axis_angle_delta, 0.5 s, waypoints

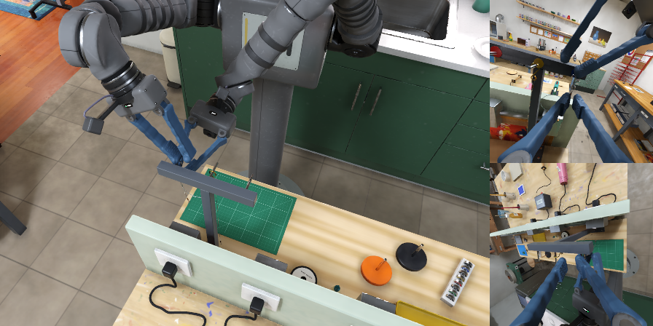R 629 -51 403, 6 52 -85, -6 -85 -52, 18. L 615 -65 327, 97 -16 -18, -14 -98 12, 5. Camera 1018 183 957, -58 -16 -80, -29 96 2

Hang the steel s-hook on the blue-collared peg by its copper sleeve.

right position: 0.0 0.0 -0.2; rotation: 0.11 -0.99 -0.01 0.9; gripper: 1.8
left position: -1.5 0.2 0.0; rotation: 0.17 0.97 -0.17 0.1; gripper: 0.7
